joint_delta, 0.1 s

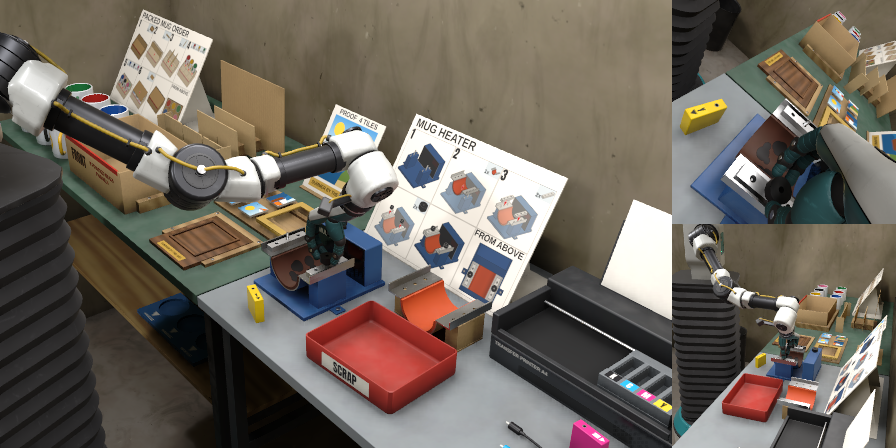R joints 33 46 50 73 -101 -101, 410 -520 112, 0 0 -100, 21 98 0, 22, tips 15 27 124, 24 65 125, 5 64 124, -10 42 56, -22 42 51. Torso joints 440. Base. Camera -768 -1303 952, 74 48 -48, 54 -84 0

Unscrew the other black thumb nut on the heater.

R409541597583592635502t501501499i500503500m500503500r500500500l500500500 B500500500
